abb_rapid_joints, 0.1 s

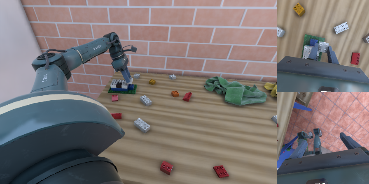R joints 131 68 -95 116 -60 113 -127, 330 -301 278, 0 0 -100, 0 -100 0, 110. L joints 70 85 -64 63 -75 86 -65, 415 619 94, 25 -25 -94, -68 -74 1, 30. Torso joints 299. Base. Head 54 34. Camera 81 72 445, 49 67 -57, 81 -59 0
T_ROB_R: MoveAbsJ [131.5,68.1,-95.1,115.8,-60.1,112.6,-126.9], vmax, fine, tool0;
T_ROB_R: g_MoveTo 110.0;
T_ROB_L: MoveAbsJ [69.6,85.0,-63.8,62.8,-75.2,86.5,-65.0], vmax, fine, tool0;
T_ROB_L: g_MoveTo 30.2;
Set_torso [298.9];
Set_base [0.0,0.0,0.0];
Set_head [53.9,34.4];

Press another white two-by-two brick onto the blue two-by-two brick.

T_ROB_R: MoveAbsJ [131.5,68.1,-95.0,115.8,-60.1,112.6,-126.8], vmax, fine, tool0;
T_ROB_L: MoveAbsJ [71.7,78.1,-62.6,51.1,-79.9,88.0,-69.5], vmax, fine, tool0;
T_ROB_L: g_MoveTo 0.0;
Set_base [-0.1,0.0,0.0];
